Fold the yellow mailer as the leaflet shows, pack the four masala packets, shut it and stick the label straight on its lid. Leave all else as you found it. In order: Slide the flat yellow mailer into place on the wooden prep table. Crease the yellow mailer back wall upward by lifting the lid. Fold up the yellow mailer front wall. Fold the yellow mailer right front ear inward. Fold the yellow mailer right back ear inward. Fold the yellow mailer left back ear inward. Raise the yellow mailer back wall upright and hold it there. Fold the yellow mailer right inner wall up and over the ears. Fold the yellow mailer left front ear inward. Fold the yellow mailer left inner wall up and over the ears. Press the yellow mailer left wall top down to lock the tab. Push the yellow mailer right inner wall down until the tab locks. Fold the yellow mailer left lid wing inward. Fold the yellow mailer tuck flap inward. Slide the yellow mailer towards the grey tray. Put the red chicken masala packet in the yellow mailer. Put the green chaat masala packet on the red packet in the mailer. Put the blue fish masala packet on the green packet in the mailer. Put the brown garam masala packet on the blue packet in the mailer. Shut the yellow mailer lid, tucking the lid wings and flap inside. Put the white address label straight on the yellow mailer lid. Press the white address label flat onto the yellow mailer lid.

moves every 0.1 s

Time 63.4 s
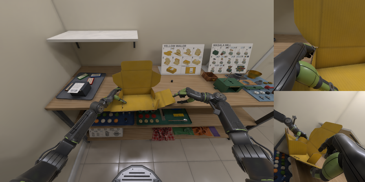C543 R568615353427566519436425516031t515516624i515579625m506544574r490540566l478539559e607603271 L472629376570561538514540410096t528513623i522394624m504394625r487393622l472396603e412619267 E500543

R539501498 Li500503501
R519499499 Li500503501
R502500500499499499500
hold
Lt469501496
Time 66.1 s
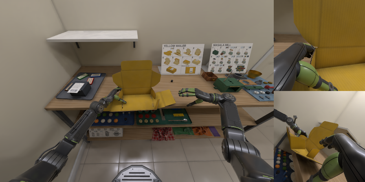C543 R579615352428567518435426516096t515488623i521605624m504606626r487607622l472604602e600606277 L472628376570561537514540409096t526513623i520396625m504394625r487393622l472396603e412619267 E500543

Lt463501494i501507502
Lt463500494
R499501501499500500500t500501500i500499500m500498499r500498500l500499501 Lt465500494
R503513500491505501500t500504501i500497501m500499500 L499519500i502503500
R508528498480511502500t500501500i501500500m500499500 L499519502i502501500
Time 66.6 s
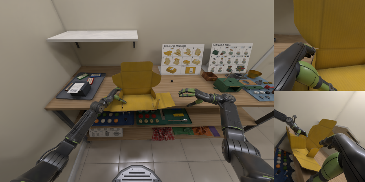C543 R579615352428567517436426518096t515489623i521603625m504605625r487606622l472603603e600606276 L472628376570560539515540410096t526515622i520400626m504394625r487393622l472396603e413620267 E500543

R509535496475514504500i500503499 L499518502t466499495i502499499
R505532496474515506500t500499500i500503499 Lt467497496i501497499
R497524495477516509500 Li501496499
R489516494479517512500 Lt467495497i502495498
R483510492481518515500 Lt468495497i502495498
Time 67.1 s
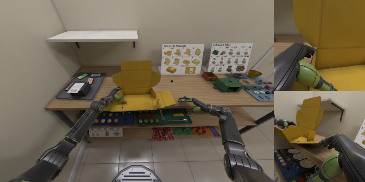C543 R579631348422562508459439569096t515489624i521602625m504605625r487605622l472603603e598615263 L472628377570561538515539409096t527516622i521398625m504394625r487393622l472396603e413619268 E500543

R480506492483518516500 Lt468495498
R476497494488514513500 Lt469495498i501496499
R472485498493509508500 Lt469494498
R468476500497506503500 Li501496498
R463473500500506498500 Lt468494498
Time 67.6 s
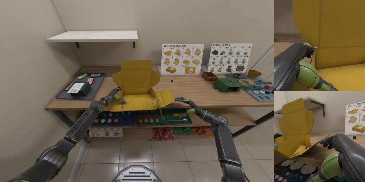C543 R567625346414548518490449585096t515490624i520607624m504605625r487605622l472603603e591624247 L472628377570561537514539409096t527515622i520394624m504394625r487393622l472396603e412619269 E500543

R459474500502508495500 Lt469494498
R456477499503511494500i501496501 Lt469493498
R454483499504514493500
R452488498504516493500 L499517500t469492499i503499500
R453493499504515495500 Li503500500
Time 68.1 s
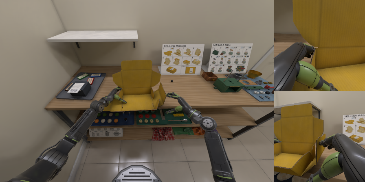C543 R547615345424553539503444583096t515490624i521601626m504605625r487605622l472603603e582629236 L472628377570561537514539409096t527516622i521394624m504394625r487393622l472396603e412619268 E500543

R457498501503513497500e455512489 Lt470492499
R467503508499505501500i503502500e480505503 L500516497
R481504517496496506500e512497519 L500516493t470492499i502503501
R492506523494492508500i502501500e524494528 L501515493i503506503
R496505523494491509500e519494529 L502515494i503508503
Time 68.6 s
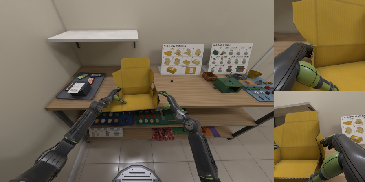C543 R533613349426548547516444582096t515489623i521606624m504605625r487605622l472603603e576631238 L472629375570562536514538409096t528510624i519387621m504394625r487393622l472396603e412619267 E500543

R495504522494491509500i502499500r500499500e513494529 Li504510504
R494504522494492508500t500505501i500497501m500499500r500495500l500497502e509494528 Lt471498498i505512505
R495503516495494505500t500510503i499495502m500497501 Lt471500497i505512504
Rt500512503i499496501m500497500 Lt472501497i505514505
Rt500506502i500498501m500499500 Lt471501497i504515505
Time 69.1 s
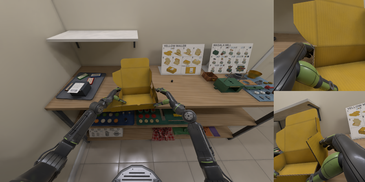C543 R531613356416541536514452587094t515494625i521603625m504603626r488600622l472600605e579629248 L472629375570561537514539409096t528509624i520391622m504394625r487393622l472396603e412620266 E500543

Rt500504501i500497501m500498500r500497500l500498501 Lt471501497i504513504
Rt500502500 Lt471502497i504515505
Rt500501500i499497501m500499500l500498501 Lt470502496i504516505
Rt501500500 Lt470503496i504517505
Lt470503496
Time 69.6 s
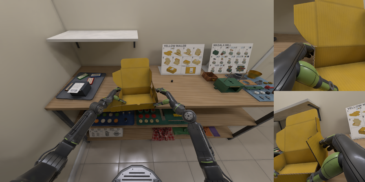C543 R531613356417542536514452587092t514495625i521603625m504601626r488598622l472598606e579629248 L472629375570561538515540409096t528510624i520393623m504394625r487393622l472396603e413620265 E500543

Rt501500500i500498500 Lt469503495i504514503
R498503502 Lt470505495
R495503505498494498500
R491503509497488497500t500501500 Lt470506494i502509502
R489504510495489493500t500501500 Lt470507494i502510503
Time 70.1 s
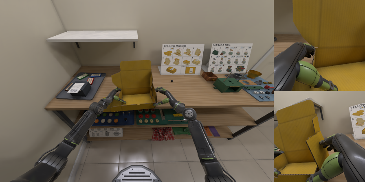C543 R529613358415543530507453588094t515492624i521602625m504601626r488598622l472597606e581627252 L471629375570561538515540410096t528509624i522401626m504394625r487393622l472396603e412620266 E500543

R487504507494493487500i500501500 Lt470508494
R485504504494497482500 Lt471509494i503509502
R483506502493499478500t500498500i502500500m500503500r500507500l500506497 Lt472508494
R484506502493501477500t500496499i503498501 Lt472509494i504508502
R484507502493501476500i503495502m500503499r500506500 L507517496504503506500t472509493
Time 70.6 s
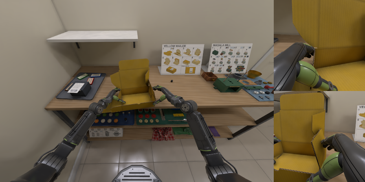C543 R526613359431567528496458591096t515491624i519607624m504603626r488603622l472602604e584624261 L470628375569560540516541410096t526509624i520401626m504394625r487393622l472396603e412620265 E500543

R490507503494500482500i503495502 Lt470510493i505507502
R497505503496499491500 Lt469511492
hold
Lt468511492
R501500501500500500500 L501500501500500500500t467511491
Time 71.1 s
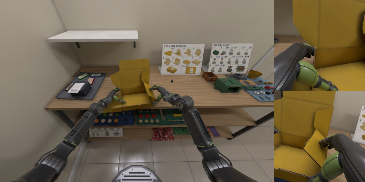C543 R525614359443578526491462592096t515489623i522603625m504605625r487605622l472603603e583623265 L471628375570559540516542411096t527510624i521400626m504394625r487393622l472396603e413620265 E500543

Rt501501500 Lt467512491
Lt469509490i504504501
Rt501502501i500501500 L502505497t473506492
Rt500503501 Lt473505492i503499499
R500502500498499498500 L502506497504503506500i503498499
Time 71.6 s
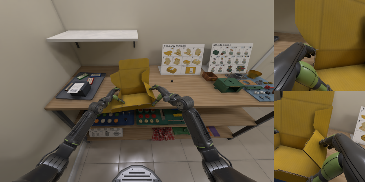C543 R525613359442577528492461592096t515488623i522602625m504605625r487605622l472603603e583623264 L471627375571557540520538410096t517515622i522405627m504394625r487393622l472396603e414621264 E500543

R499505500496500490500i500502499 L504513496507505510500t474504493i503497499
R498509499493501481500t500503500 L505521494511507515500i504498500
R496509501492502478500i499502499 L506523494510506514500t472505493
R496509503493503478500t500499500i498502499 L506522496508504510500t471507493i505500500
R499508502494502485500m500499501 L507520497507502508500t468510492i505501500
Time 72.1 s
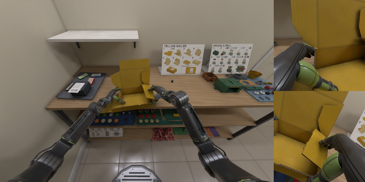C543 R524615359467591524486470594096t515491623i522603625m504605624r487605622l472603603e581620273 L471628375569561539511545411096t529510624i520401626m504394625r487393622l472396603e409617267 E500543

Li506501500
R503507501i499503499 Lt465512491i506501500
Rm500498501 Lt464512491i506502501
Lt463513490
Rm500497501 Lt463514490i506503501
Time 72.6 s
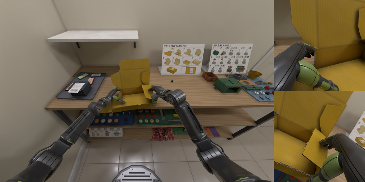C543 R524615359472593524485471595096t515490623i521605625m504606625r487605622l472603603e581619274 L471628374569562538510544411096t530509624i520400626m504394625r487393622l472396603e409617267 E500543

Lt463514489
R503507502497499499500t500508501i500495501m500493501r500495500l500497502 Lt462514489
R503507503499497499500i500495501m500494501 Lt462515489i507503501
R504507504500495500500t500505501i500495501m500494501r500495500l500497502 Lt462515488i507503501
R505506504500494500500t499499500i500498500m500494500r500495500l500497501 Lt463516488
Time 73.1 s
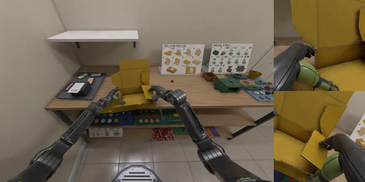C543 R524615360471592525483469594092t516495624i521600626m504603625r488601622l472601604e582619274 L471628375569561539510545411096t530511623i520401626m504394625r487393622l472396603e409617266 E500543

R505506504500495500500t499499500m500495500l500497502 Lt460515488
Rm500495500l500498501 Lt461515488
R502507501
R502512500 Lt461514488
R503516499t499510502i500503499m500497501 Lt461513489
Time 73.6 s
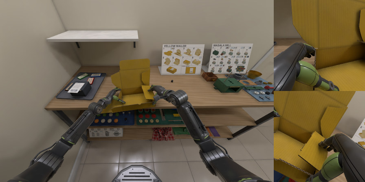C543 R524616360468591526479466592091t516492624i521597627m504599625r488596622l472597606e583619273 L471628375569561540511545411096t530512623i521402626m504394625r487393622l472396603e410618266 E500543

R503518498t500527503i500495501m500492501
R503517498t501543499i500486502m500486501 Lt462512490i506501500
R503514499496499499500t502544496i500484502m500483500 Lt463512490
Li506501500
Rt502534494i500495500m499486500r500492501l500499501 Lt463512490
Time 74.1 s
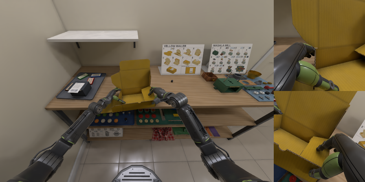C543 R525618359469591526478466591062t515511626i520579629m505596625r488603620l472597606e584620271 L471628375569561539511544411096t530510623i521402626m504394625r487393622l472396603e409618267 E500543

Rt503536490i500494498m499477498r500486501l500495502 Lt462512490i506502501
Rt503530492i500494495m499480499r500475502l500485503 Lt461511490i506503501
Rt503521495i500500496m499485499 Li506503501
Rt503518496i500506497m498492499 Lt462510491
Rt503513498i500510500m498496500
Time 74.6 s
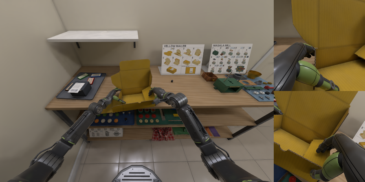C543 R524618359469591527477465591050t513512625i520573625m506581625r489599621l472582610e584620271 L471628375569561539511545411096t531510623i521401626m504394625r487393622l472396603e410618266 E500543

Rt502510499i501509500m498498500
Rt502508499i501507500
Rt502506499i500505500m499500500 Lt462510491
Rt502506500 Lt463510492
Rt502506500i500503500m499501501
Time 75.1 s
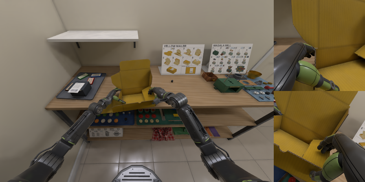C543 R524618360469591528477464591058t513509624i521584625m505579624r488597621l472581609e584620271 L471628375569561539511545411096t531511623i521401626m504394625r487393622l472396603e410618266 E500543

Rt502506500
Rt502506500r499484501
R505514502t502505500m499503501r499485501l500501500
R505515502t502502500m499505501r499490501l500504500
R505516502t501500500m499507501l500506500 Lt462510492
Rl501503500 Lt461509492
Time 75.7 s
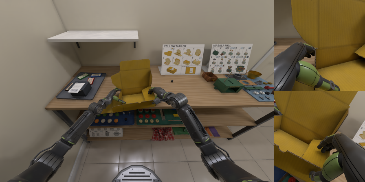C543 R525618360468591528477464590061t514508624i521586625m505581625r489597621l472584609e584620271 L471628375569561540511545411096t532511623i521401626m504394625r487393622l472396603e410618266 E500543

Rt501500500m499505500r498488501l501502500 Lt461509491
Rm498504500r498486501l500502500
Rr498484501
Rr498482500 Lt461509491
Rt501501501m499501501r498481500
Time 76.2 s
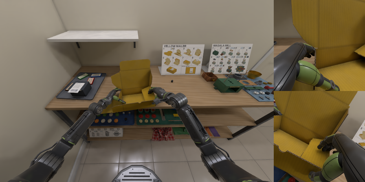C543 R525618360468590529477464590065t514506624i521586625m504588625r489596621l472589609e584620271 L471628375569561540511545411096t531511623i521401626m504394625r487393622l472396603e410618266 E500543

Rr498479500 L509513498500497507500
Rm499500501r497478500 L510509498489490505500
Rt501500500r497483501l500501500 L508505499483486504500t465509492i505503501
Rt501506500i500496500m500498500r499483501l500494500 L503501500481486503500t473509492
Rt501514499i500492500m501496499r499485501 L488496498485490502500t479508492
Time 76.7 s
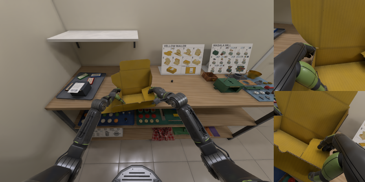C543 R524618360468590528477463590066t515505625i521585625m504588626r489595620l472588610e584620271 L472627374563570535530521407096t503515620i526401626m504394625r487393622l472396603e429626265 E500543

Rt501521498i500489499m500494499r499486501 L469490496490495502500t490504495
Rt500518499i500493500 L458482493494499503500t512496504i497497499
Rt500514499r498483501l500498500 L459478490496503505500t519494507i495492498
Rt500509500i500502501 L471473486499509511500t517494507i496492498
Rt500506500i500504500m500495500 L487467483502514518500t509496503
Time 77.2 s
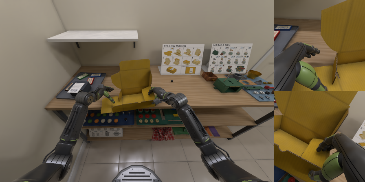C543 R524618360468590529477464590058t516508624i521576625m504588625r489596620l472581609e584620270 L454618368556578526528512405096t510514622i522396625m504394625r487393622l472396603e416621267 E500543

Rt500504500i500504500m500496500 L496464481503516523500t505498501i499498499
Rt500503500i500503500m500497500 L499464481503517524500
Rt500503500i500502500 L501475486502513517500
Rt500503500i500502500 L501490495
Rt500503500 L501499500499501501500
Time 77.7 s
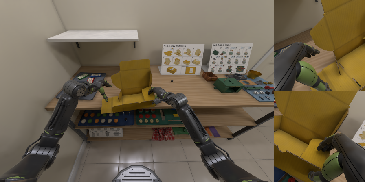C543 R524618360468590529477464590062t516506624i521581625m505587625r490596620l472581609e584620270 L452604359533592520499521402096t515512623i521398625m504394625r487393622l472396603e405611274 E500543

Rt500502500
Ri500501500m499499500 Lt500495502i500501500m500502500r500502500l500502501
L510503492496495507500t500491502i500503500m500505500r500505500l500504502
R504515500 L521507479490489517500i500502500l500504502
L523514476489487519500i500499499m500505500r500504500l500503501
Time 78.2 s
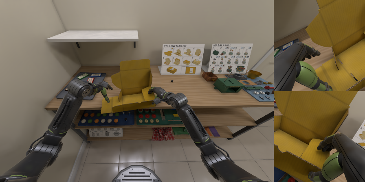C543 R525618360469590529477464590064t515506624i521582625m504587625r489595620l472581609e584620270 L456606355521597514505514401088t515504625i521404627m504398625r487398622l473402606e408610278 E500543

L518523481492490515500i500497498m500505500r500504500
L512535489495494508500m500505500r500504500
L506543496t500499500i500492498m500501500r500503500e500512484
L502535508499500501500t500488501i500498499m500502500
L500517522t500499500i501497498m500501500
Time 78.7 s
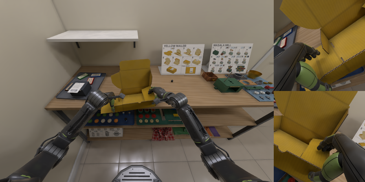C543 R524618360468590529477463590064t515506624i521582625m504587625r489595620l472581609e584620270 L460623350506600508514507401084t515500625i520401626m504403625r487403622l473406607e412614276 E500543

L506505529t500502499i501501499m500501500
L513501527
L521500520501500497500t501502500i500502500
L527500514501500492500
L531500510501501490500t503500500
